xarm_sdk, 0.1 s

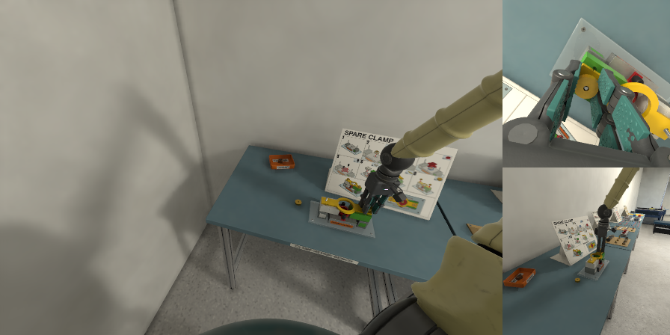R 412 -637 108, 1 -1 -100, 40 92 0, 24. Base. Camera 129 -35 697, 72 -30 -63, -39 -92 0
arm.set_servo_cartesian([411.7, -636.6, 108.4, -179.9, 0.7, 156.4])
arm.set_gripper_position(183)
base.move(0.0, 0.0, 0.0)

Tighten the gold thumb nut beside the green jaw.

arm.set_servo_cartesian([411.3, -636.0, 108.8, -179.9, 0.6, 156.3])
arm.set_gripper_position(147)
